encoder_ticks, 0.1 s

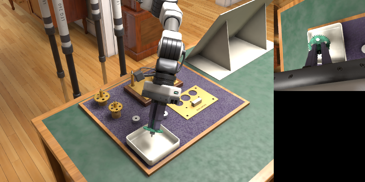R joints -24 80 80 67 93 59 47, 947 -207 89, 34 -50 -80, -94 -16 -29, 11. Torso joints 607. Base. Camera 1427 -560 697, -66 41 -63, 56 83 -4
1771,2953,2963,2807,3103,2716,2583,11,607,0,0,2048

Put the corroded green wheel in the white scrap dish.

1775,2948,2963,2801,3109,2701,2582,0,607,0,0,2048
